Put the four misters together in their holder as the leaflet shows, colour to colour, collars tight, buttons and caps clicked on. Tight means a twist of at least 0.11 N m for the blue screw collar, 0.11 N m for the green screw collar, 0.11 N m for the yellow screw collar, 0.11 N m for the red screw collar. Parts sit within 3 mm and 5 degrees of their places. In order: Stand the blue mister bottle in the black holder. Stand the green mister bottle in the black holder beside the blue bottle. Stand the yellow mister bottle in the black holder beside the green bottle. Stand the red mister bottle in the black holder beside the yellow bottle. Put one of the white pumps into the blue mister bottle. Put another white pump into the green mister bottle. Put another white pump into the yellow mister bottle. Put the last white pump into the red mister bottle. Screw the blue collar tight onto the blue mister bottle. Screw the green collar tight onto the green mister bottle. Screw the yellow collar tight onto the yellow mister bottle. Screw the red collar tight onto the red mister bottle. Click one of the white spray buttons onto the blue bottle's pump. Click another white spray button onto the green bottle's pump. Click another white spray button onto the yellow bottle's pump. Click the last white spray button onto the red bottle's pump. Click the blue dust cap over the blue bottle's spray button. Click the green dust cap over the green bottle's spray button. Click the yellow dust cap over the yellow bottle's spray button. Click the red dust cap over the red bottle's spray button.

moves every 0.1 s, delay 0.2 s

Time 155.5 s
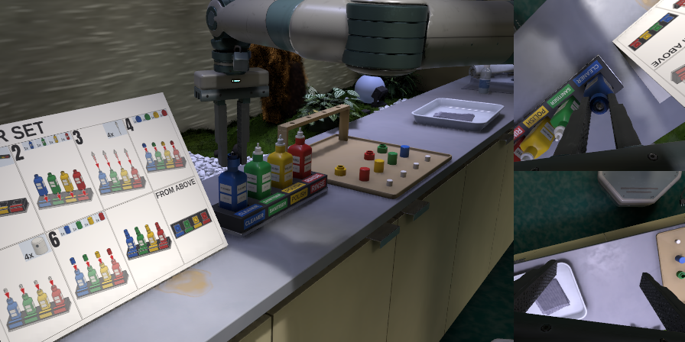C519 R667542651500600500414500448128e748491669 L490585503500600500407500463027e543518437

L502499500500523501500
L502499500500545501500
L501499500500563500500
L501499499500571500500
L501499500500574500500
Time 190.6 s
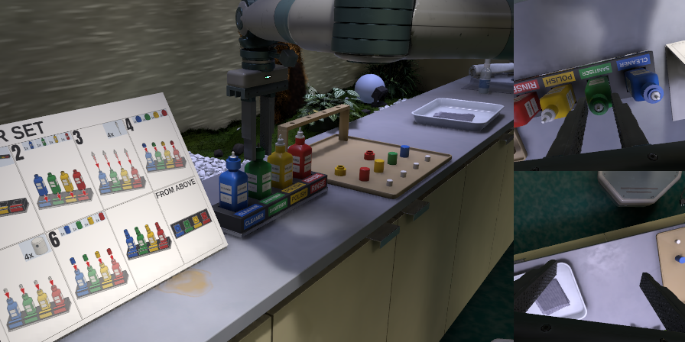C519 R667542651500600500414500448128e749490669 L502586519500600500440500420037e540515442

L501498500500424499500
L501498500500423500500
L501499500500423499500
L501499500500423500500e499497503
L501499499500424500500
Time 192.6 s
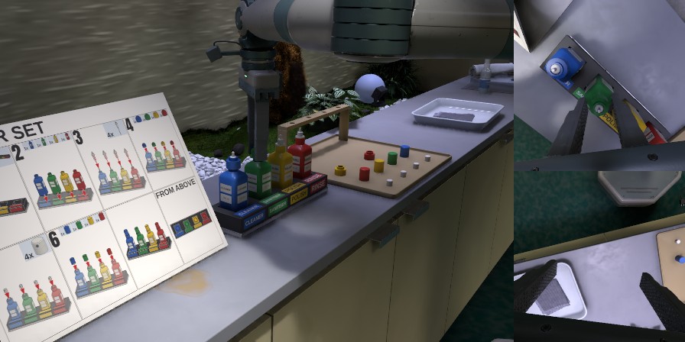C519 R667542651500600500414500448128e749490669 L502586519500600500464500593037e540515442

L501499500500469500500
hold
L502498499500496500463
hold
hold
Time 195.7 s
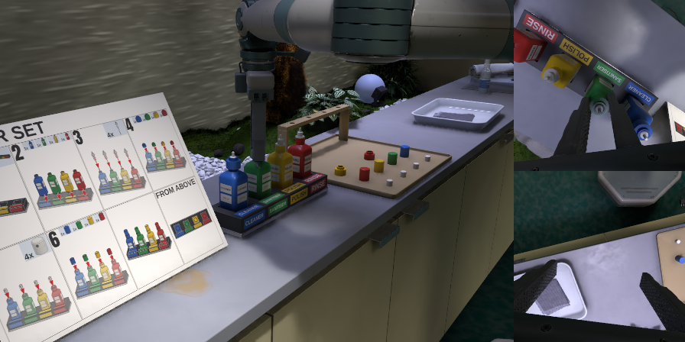C519 R667542651500600500414500448128e749490669 L502586519500600500487500401027e540515442

L501499501501554500500
L501499500500532501500
L501499499500515501500
hold
hold
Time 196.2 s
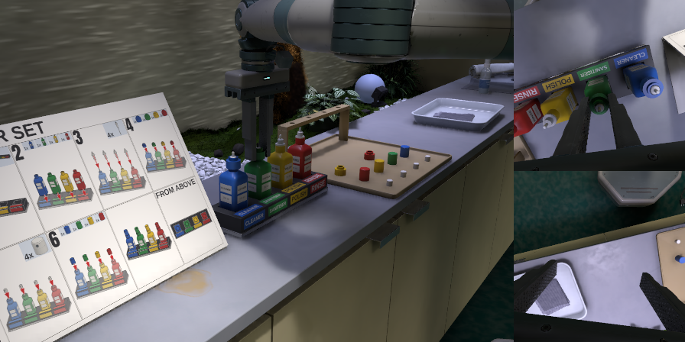C519 R667542651500600500414500448128e749490669 L502586519500600500424500435027e540515442

hold
L501499500500501500514
hold
hold
hold
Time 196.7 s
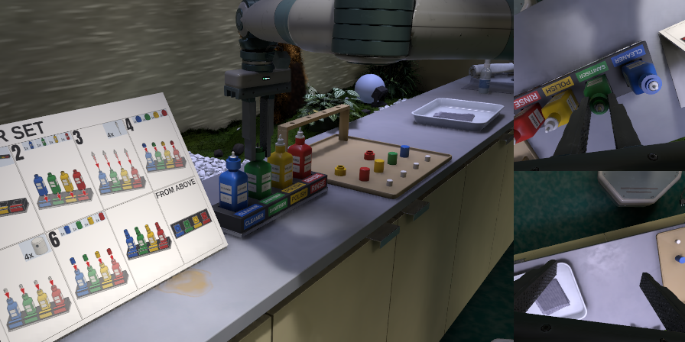C519 R667542651500600500414500448128e749490669 L502586519500600501421500439029e540515442

L502497499
L502488499
L502478500
L504466503
L508460508499498500500
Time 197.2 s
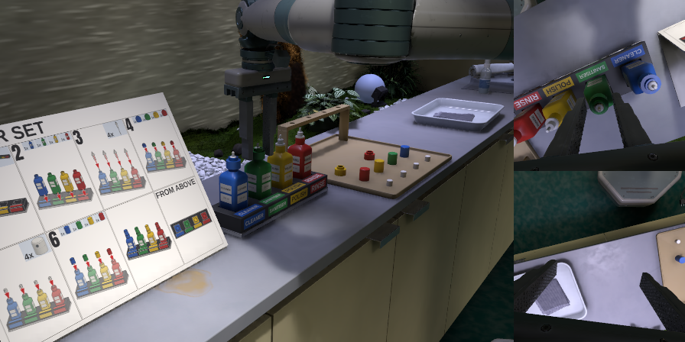C519 R667542651500600500414500448128e749490669 L502585519500600501421500439041e540515442

L515466516499485500500e495485512
L522478524499471500500e493485516
L530490533500458500500e491484522
L537497541500450499503e489484527
L542501546500446499500e488481532
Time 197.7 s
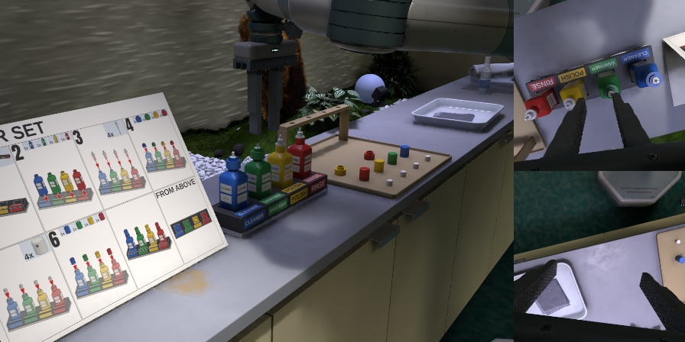C519 R667542651500600500414500448128e749490669 L506573524499600500433500426041e539511444

L545502549500443499500e487481537
L546503550501442499500e488479541
L546503551501442500500
L545505550501441500500
L544509548501440500500
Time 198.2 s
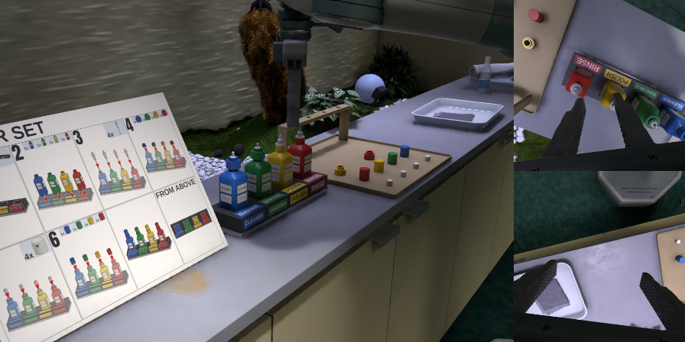C519 R667542652500600500414500448128e749490669 L522574542500600499500499400044e535504457

L542518545501439499500e491486551
L540529543501439499500
L537539541501439499500
L534547537501439499500
L531552535501439500500e495508555
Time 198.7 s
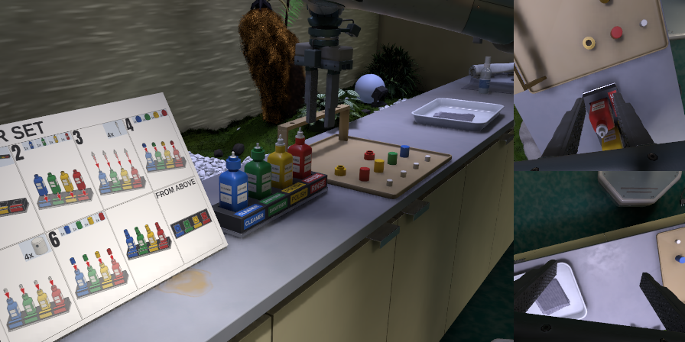C519 R667542652500600500414500448128e749490669 L538581561499600499573500432044e531498476

L530553533501440500500
L527549529501446500500
L522539523501456500500
L515527516501469500500
L508515508501482500500
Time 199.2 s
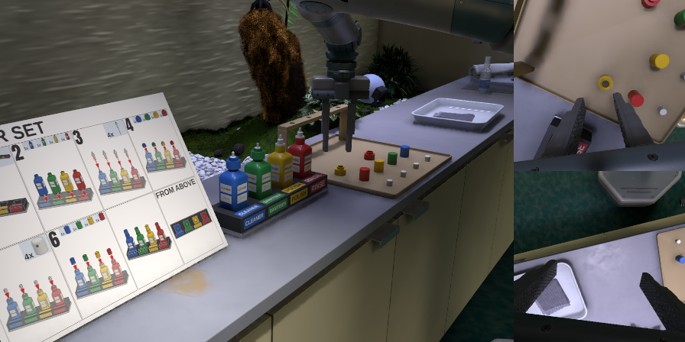C519 R667542652500600500414500448128e749490669 L550600574500600499600500504044e529500497

L504506503
hold
hold
hold
hold
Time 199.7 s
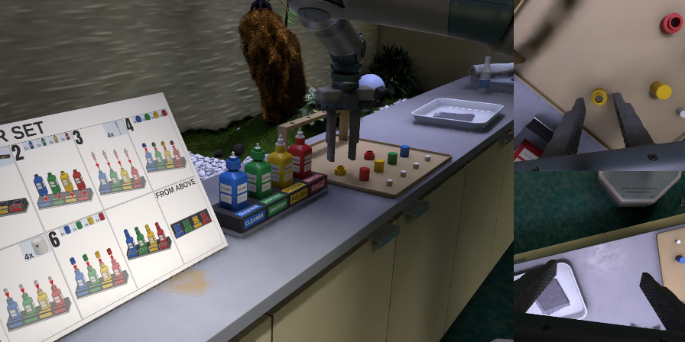C519 R667542652500600500414500448128e749490669 L553606577500600500597500525044e529504503

hold
hold
L500500499
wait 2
L500507499
L500514498500500500495
L500520498
L500520499
L500516499
L501511499e500504506
